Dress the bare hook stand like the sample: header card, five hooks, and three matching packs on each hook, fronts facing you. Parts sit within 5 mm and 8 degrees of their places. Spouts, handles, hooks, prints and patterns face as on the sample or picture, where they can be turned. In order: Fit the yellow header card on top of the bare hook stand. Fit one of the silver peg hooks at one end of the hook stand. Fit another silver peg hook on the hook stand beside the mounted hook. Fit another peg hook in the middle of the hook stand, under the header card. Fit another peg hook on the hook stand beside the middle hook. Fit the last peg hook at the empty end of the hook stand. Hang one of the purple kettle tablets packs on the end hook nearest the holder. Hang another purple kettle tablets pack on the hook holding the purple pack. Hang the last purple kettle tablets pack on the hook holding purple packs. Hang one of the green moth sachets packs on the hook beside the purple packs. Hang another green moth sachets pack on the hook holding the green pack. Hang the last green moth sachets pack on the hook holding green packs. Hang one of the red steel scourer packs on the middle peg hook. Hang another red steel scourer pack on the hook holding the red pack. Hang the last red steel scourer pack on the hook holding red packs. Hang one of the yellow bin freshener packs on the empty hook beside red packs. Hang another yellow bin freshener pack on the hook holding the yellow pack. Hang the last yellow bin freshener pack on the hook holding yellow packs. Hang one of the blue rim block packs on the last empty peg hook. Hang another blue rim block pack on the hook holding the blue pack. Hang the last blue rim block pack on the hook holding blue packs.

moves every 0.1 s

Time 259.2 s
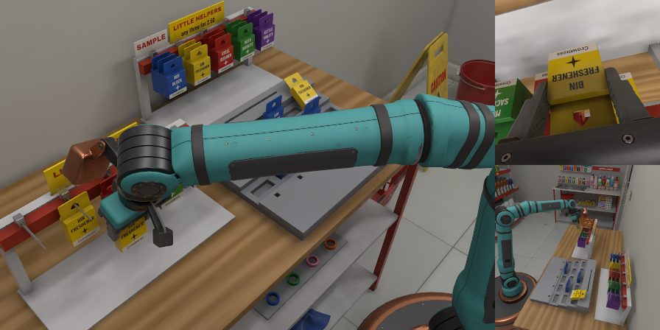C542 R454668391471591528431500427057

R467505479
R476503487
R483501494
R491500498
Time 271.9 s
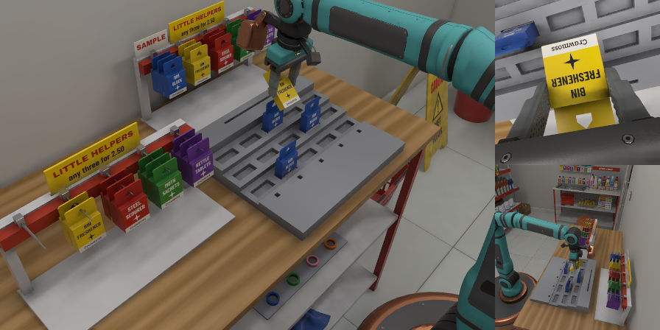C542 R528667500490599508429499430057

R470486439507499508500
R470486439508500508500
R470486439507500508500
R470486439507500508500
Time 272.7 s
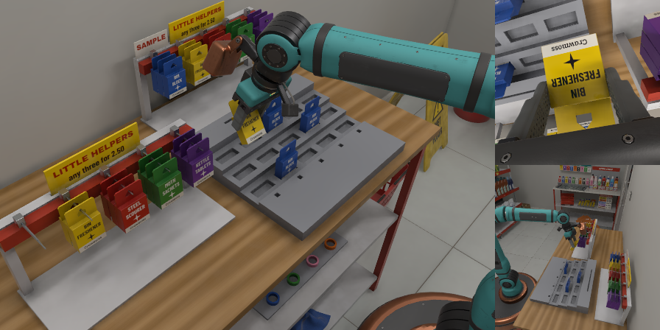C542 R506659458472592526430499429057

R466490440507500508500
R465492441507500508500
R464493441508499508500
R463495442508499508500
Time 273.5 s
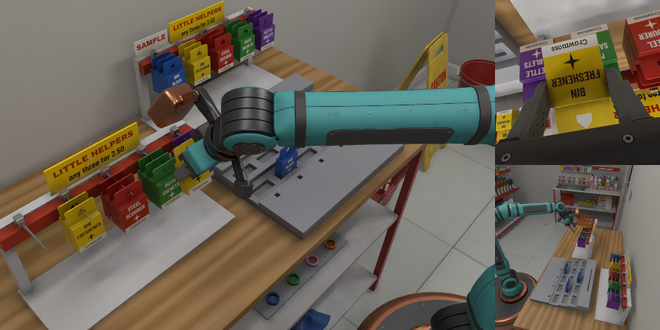C542 R480656416455579542430499428057

R455510451508499508500
R452516455508500508500
R451519458508500508500
R452520462507499507500
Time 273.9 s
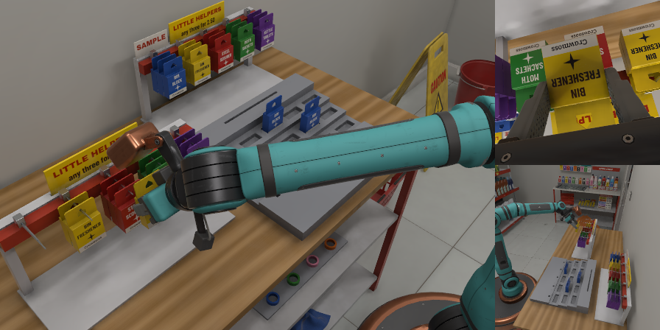C542 R464661400448570550430500428057

R455519466506499507500
R461516472505499506500
R467513479505499505500
R475509487503500504500
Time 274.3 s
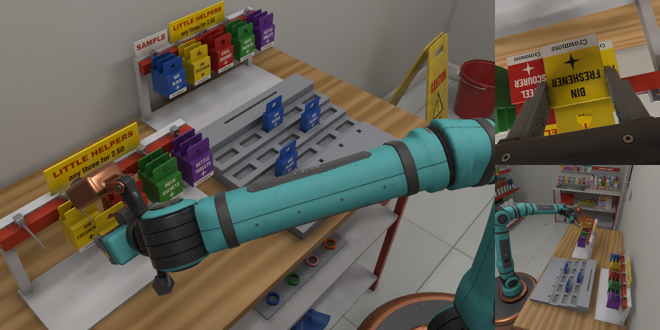C542 R449668389443562554431500427057

R482505494502500503500
R490501498
hold
hold
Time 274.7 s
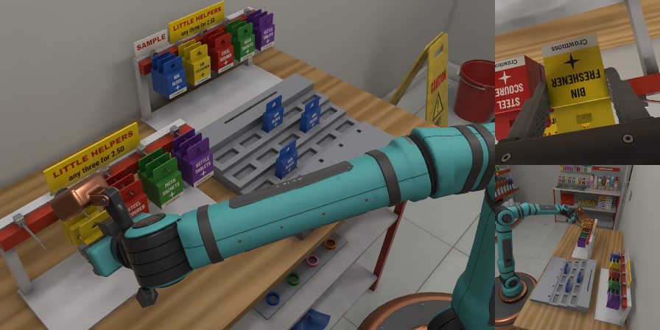C542 R444670387442560555431499427057

hold
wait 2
R502499502
R503498503
hold
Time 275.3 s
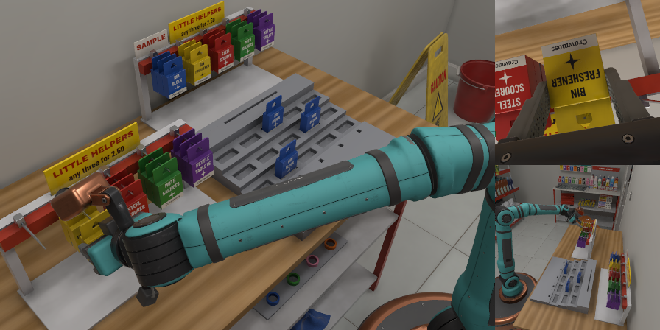C542 R444670387441560555431499427057

R502498501
hold
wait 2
R498498504
R494499507
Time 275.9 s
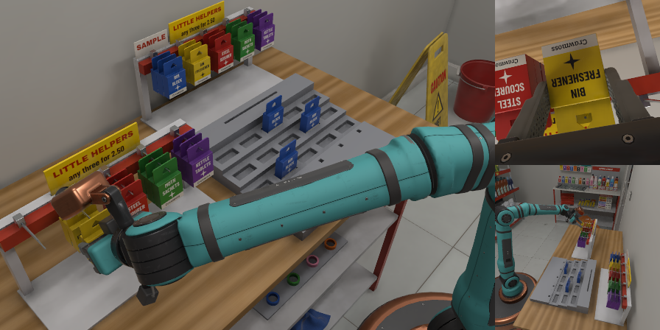C542 R443669388441560555431499427057

R491500510
R490502511
R492502510500500500500
R494503508
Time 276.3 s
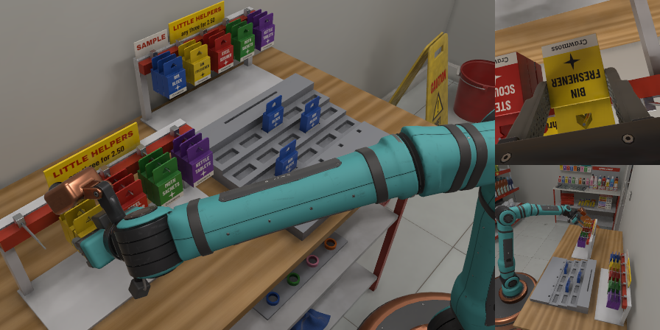C542 R440671391442560555431499427057

hold
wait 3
R502499500
hold
R502498500500500500512
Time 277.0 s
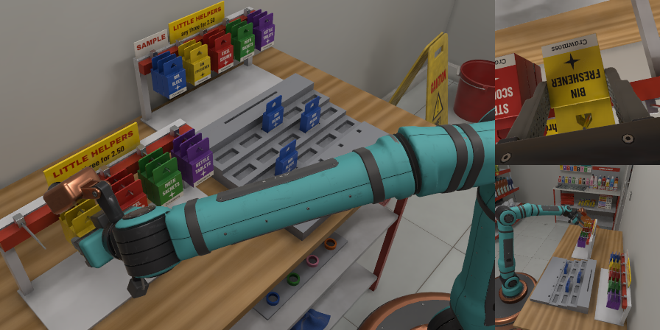C542 R439671392442560555431500427057

hold
hold
hold
R502498499
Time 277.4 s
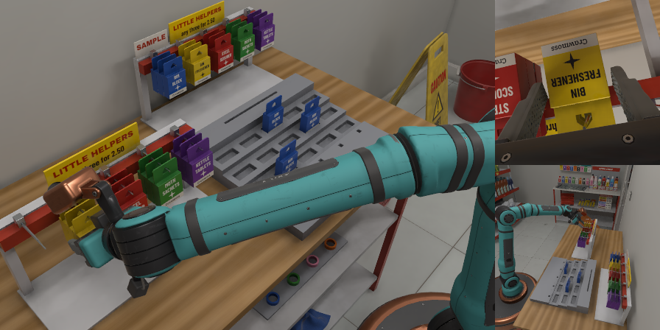C542 R439671392442560555431500427069

R506494495
R512487490
R523478484
R532472481499500499500
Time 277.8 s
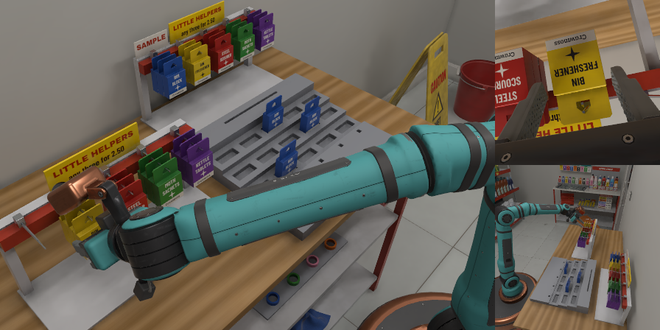C542 R444667388442560555431500427069

R541473486498500499500
R546479497497500498500
R550491515497500497500
R551500530496500496500
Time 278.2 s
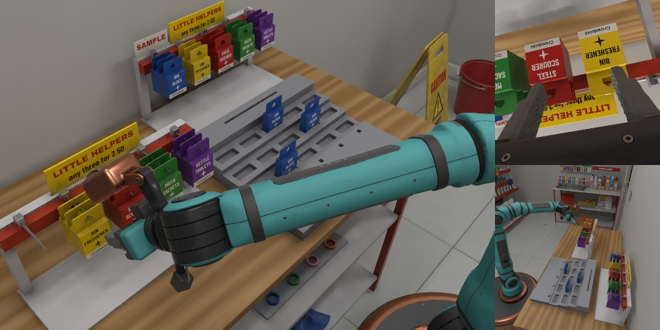C542 R460661388443563553431499427069

R551509541496500495500
R550513545495500495500
R549515547495500495500
R549515548495500495500
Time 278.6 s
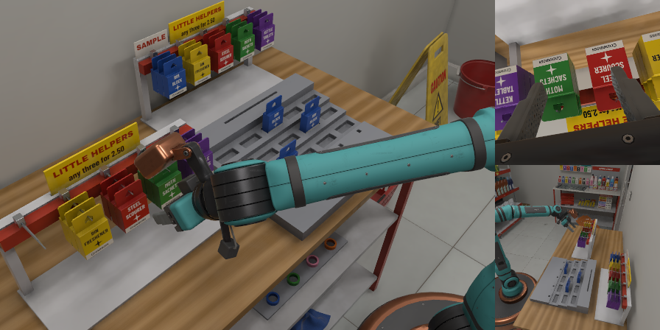C542 R477666404447569549431499427069

R549514548496500495500
R549514548496501495500
R548514548496501495500
R548515548496500495500
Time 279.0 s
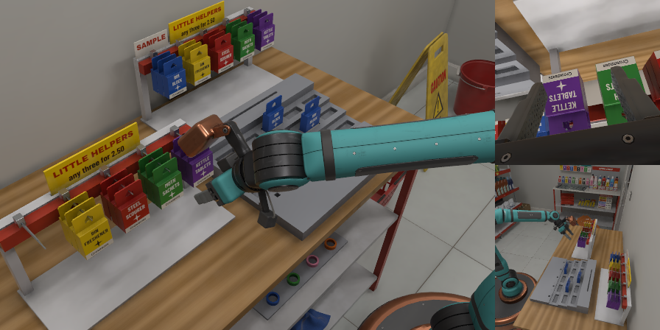C542 R494671422452575545431499427069

R548515548496500495500
R549515547496500495500
R549514547495501494500
R548514547496500495500
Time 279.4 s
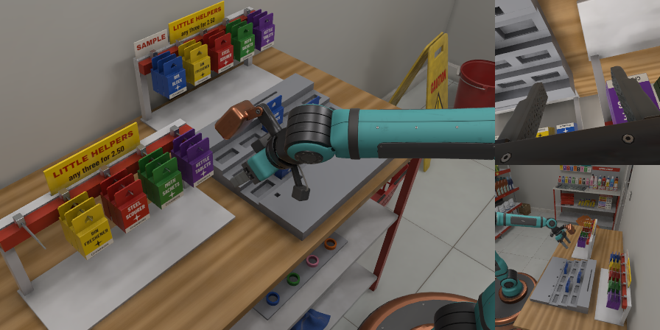C542 R510677439456580541431500427069

R548515547496500495500
R548515547496500495500
R547514545496501495500
R543513543496501495500
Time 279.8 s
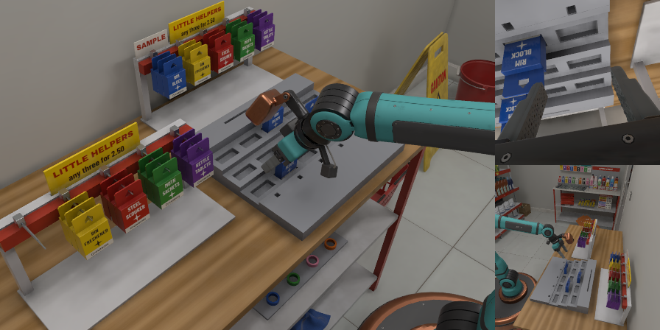C542 R526682456461585536432499427069

R538511537497501496500
R531509530498500496500
R523506522499500497500
R516503515499500498500
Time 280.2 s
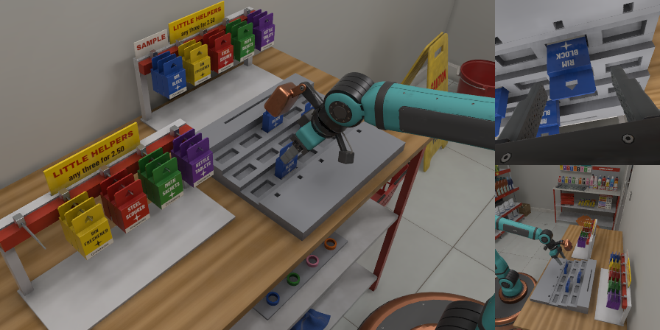C542 R537686466464587534432500427069

R509501508
R505500503
hold
hold
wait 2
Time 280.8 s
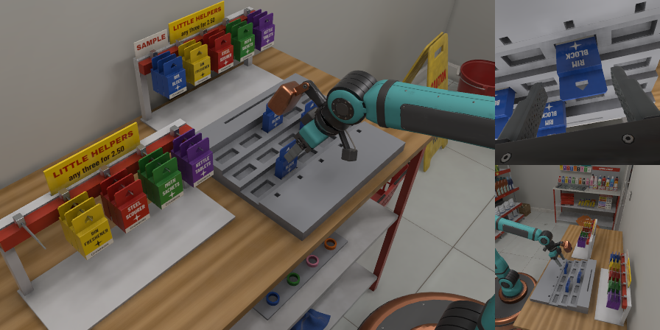C542 R538686468465587533431500427069

hold
R499499499
hold
hold
R501499499
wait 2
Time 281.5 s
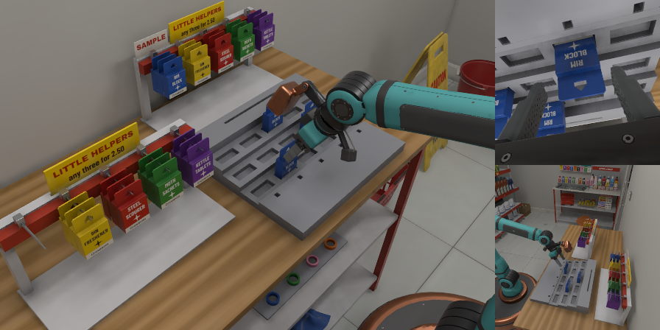C542 R538686468465587533431500427069

R499504502
R497510504
R494518507
R492523508
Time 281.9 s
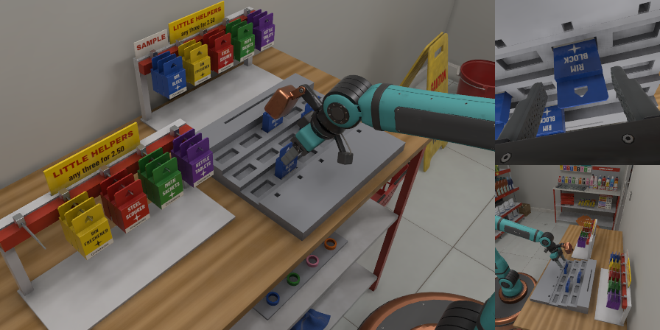C542 R536691469465587533431500427069

R491524509
R492522508
R494516506
R496511504
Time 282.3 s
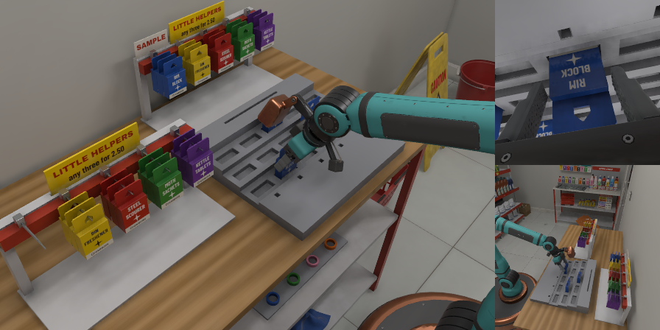C542 R533698472465587533431500427069

R498505502
hold
hold
R501499500500500500497
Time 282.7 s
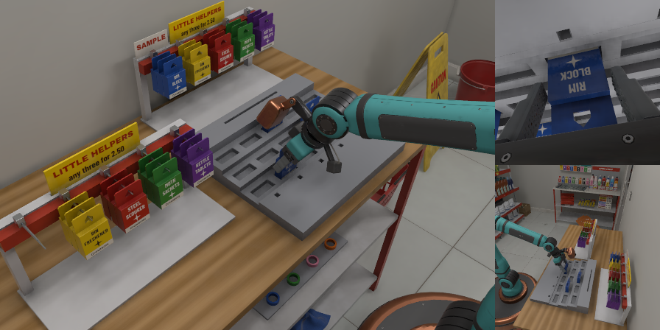C542 R533699473465587533431500427067

hold
R500499499500500500497
R500499499
R501499499500500500497
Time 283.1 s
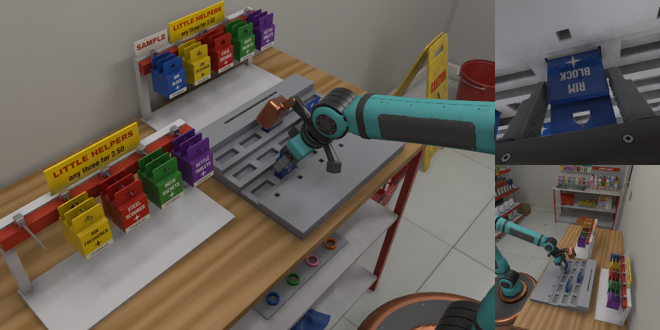C542 R533699473465587533431500427060

R501499500
R501499500500500500497
hold
R501499499500500500497
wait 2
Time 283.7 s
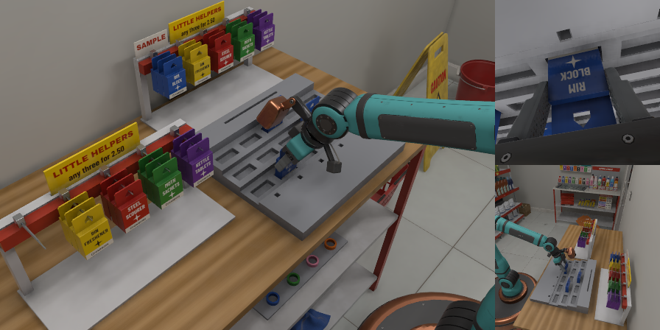C542 R533699473465588533431500427057

hold
R500491500
R500482499
R497472495
R492467489
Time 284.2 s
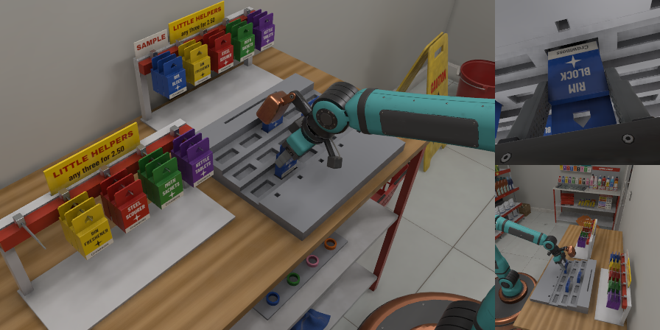C542 R532695472465588533431500427057

R483470478
R474475468
R466480459
R462483454
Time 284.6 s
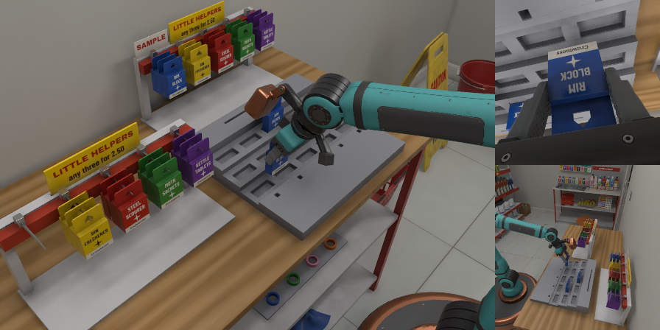C542 R524685462465588533431500427057

R461484451
R460484450
R459485450499500500500
R458485451
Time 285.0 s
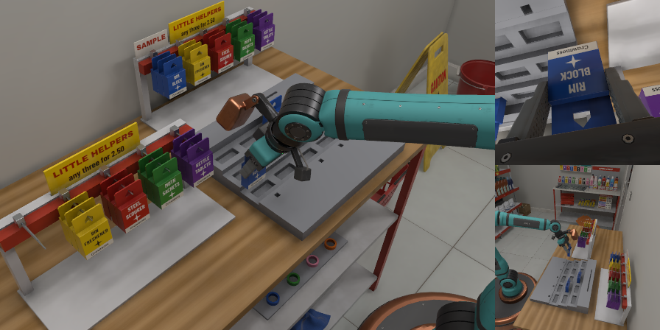C542 R510680445465588534431501427057

R458486452
R458486452
R457487452
R457488452
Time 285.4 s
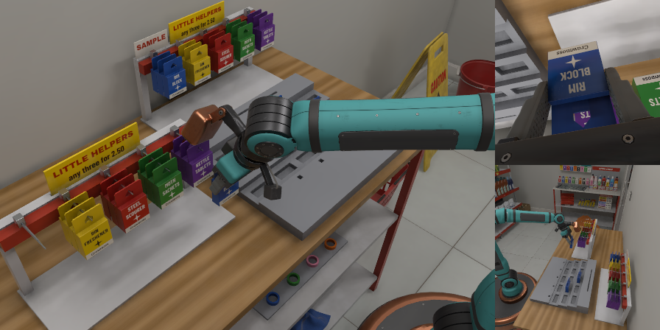C542 R495675428466588533431501428057

R456489453
R455489454
R454490455499500500500
R454490455
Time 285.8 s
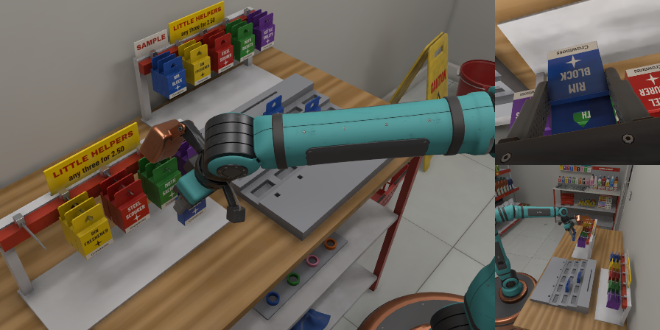C542 R479672411466588533431501428057

R453492456
R453492456499499500500
R452494457
R451494458
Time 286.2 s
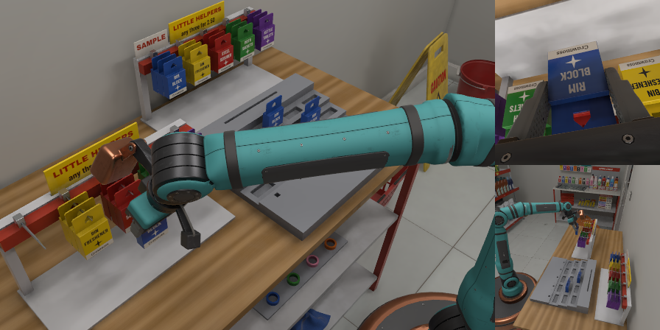C542 R462669395466588532431500427057

R450496460
R450497462
R452498465499500500500
R455499468
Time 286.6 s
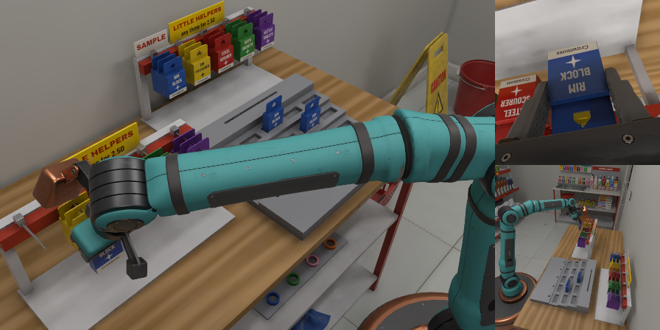C542 R445669381467589532431500427057

R461500474
R468500479
R477500486
R484499490500500500500
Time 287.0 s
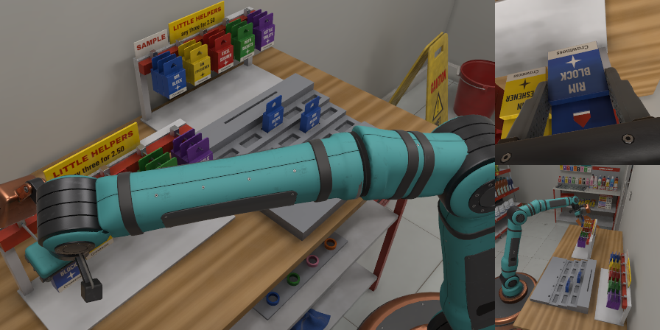C542 R432669372467589532431500427057

R492499495
hold
hold
hold
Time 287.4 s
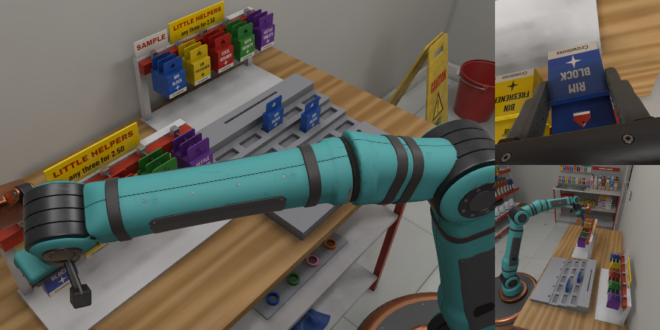C542 R430669371467589532431500427057

hold
hold
R502498501
R502498502
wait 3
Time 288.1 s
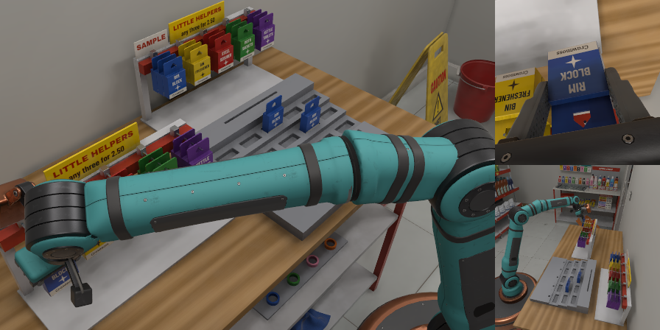C542 R430669371467589532431500427057

R496498506501500501500
R490498511
R483499518
R479500521
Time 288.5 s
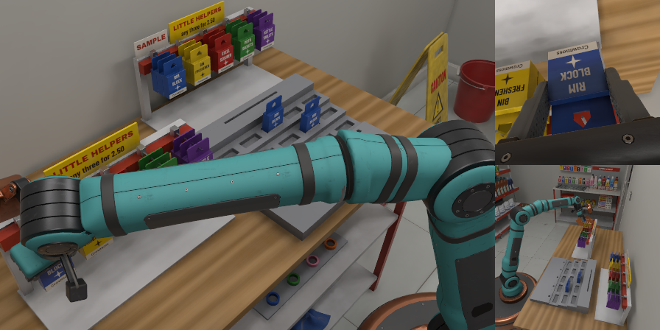C542 R426669374466588532431501427057

R479501523
R480502522
R485503518
R489503512
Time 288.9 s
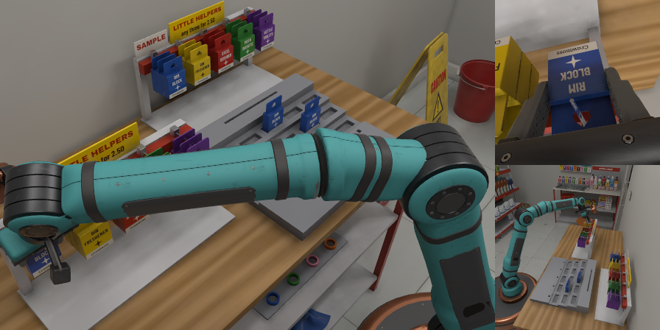C542 R419670381466588532431501427057

R495502507
hold
R501498501
hold
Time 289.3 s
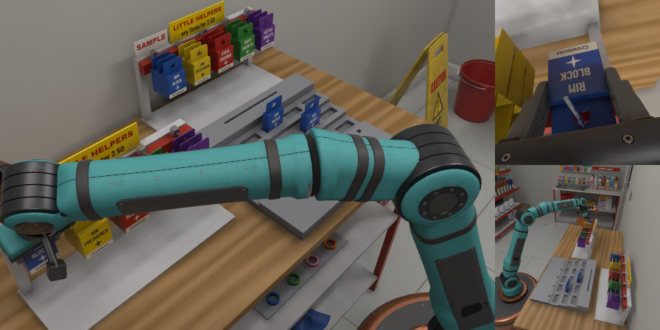C542 R417671383466588533431501427057

hold
R501498500500500500512
hold
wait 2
R503495499
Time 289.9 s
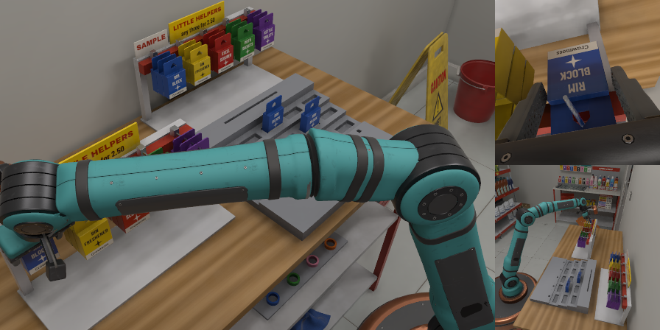C542 R417671383466588533431501427069

R506488497
R510475492
R515462487
R519453484
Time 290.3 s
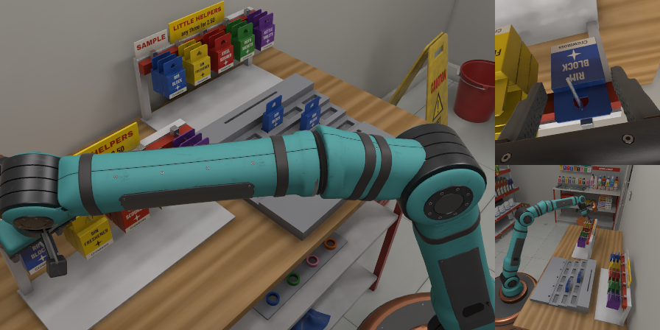C542 R420664380466588533431501427069

R524448484
R528450488
R533458496
R538471509
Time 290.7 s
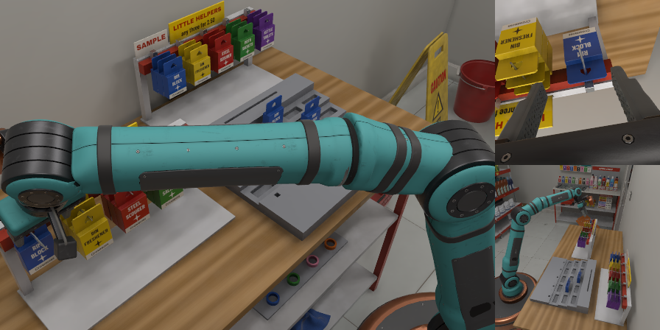C542 R429648376466588533431501427069

R544486521
R549495531
R552500537
R553503540
